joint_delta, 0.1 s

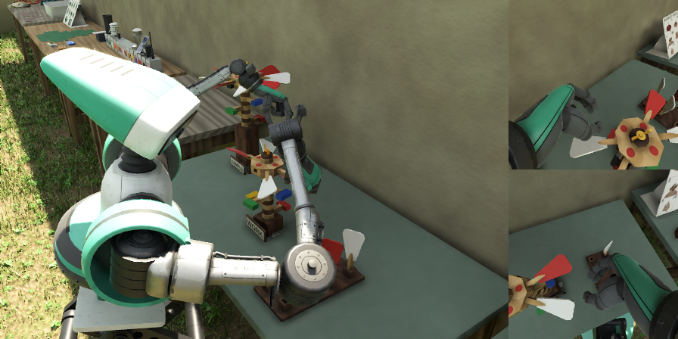R joints 87 15 -60 107 -114 100 -64, 438 108 1038, -22 57 -79, 83 -31 -46, 26, tips 15 26 124, 24 67 126, 7 67 126, -10 40 66, -22 39 60. L joints -2 82 38 102 102 -77 18, 472 410 1081, 0 -43 -91, -100 0 0, 23, tips 15 -27 124, 24 -66 125, 6 -66 125, -10 -40 66, -21 -39 60. Torso joints 213. Base. Camera 141 -841 1629, 17 86 -48, 98 -21 -3

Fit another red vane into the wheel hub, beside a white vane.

R580507422505520504419501t500501500i500499500m500500500r500500499l500500500 L500500500500500500500501t500501500i500500500m500500500r500500500l500500500 B500500500
